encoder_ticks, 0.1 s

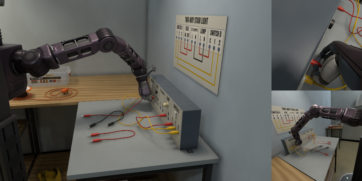R joints -47 121 -8 69 -61 53 -23, 385 -618 858, 46 -16 -87, -87 -28 -41, 0, tips 14 30 90, 15 48 92, 6 37 52, -8 36 47, -18 35 42. Torso joints 601. Base. Camera -782 -731 1309, 93 15 -32, 16 -99 0
1510,3429,1952,2828,1354,2654,1782,0,14,30,90,15,48,92,6,37,52,-8,36,47,-18,35,42,601,0,0,2048

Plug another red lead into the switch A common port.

1512,3428,1950,2830,1353,2654,1782,0,14,37,86,17,40,87,6,38,52,-9,35,47,-18,35,42,600,0,0,2048
